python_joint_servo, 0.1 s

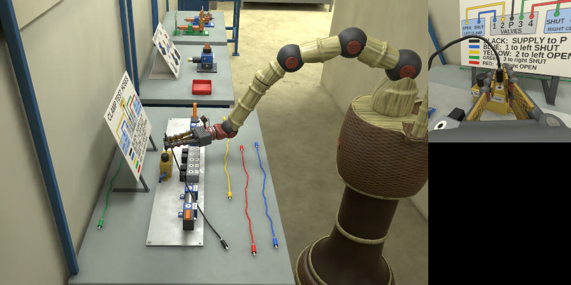R joints -3 69 29 54 149 61 14, 929 175 981, 86 50 -9, 50 -87 0, 14. Torso joints 420. Base. Camera 520 1502 1880, 13 -83 -54, -98 -18 3
arm.servo_j([-0.054, 1.210, 0.509, 0.935, 2.598, 1.062, 0.242])
arm.gripper.move(0.014)
torso.move(0.420)
base.move(0.000, 0.000, 0.000)

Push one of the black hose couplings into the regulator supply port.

arm.servo_j([-0.056, 1.230, 0.507, 0.921, 2.602, 1.066, 0.239])
arm.gripper.move(0.000)
